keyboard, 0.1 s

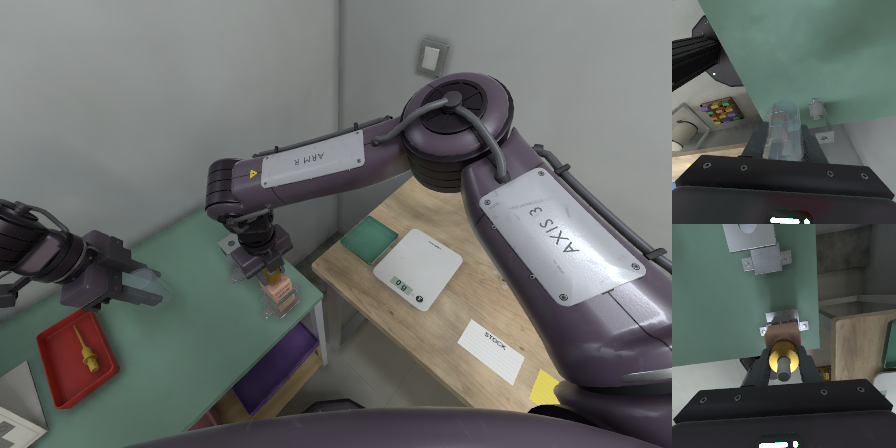R -146 535 293, 0 100 -1, 72 0 69, 36. L -333 436 212, 31 94 15, -45 0 89, 43. Base. Camera 649, 0 77 64, 100 0 0

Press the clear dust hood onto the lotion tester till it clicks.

R> e11 x36 L> x10
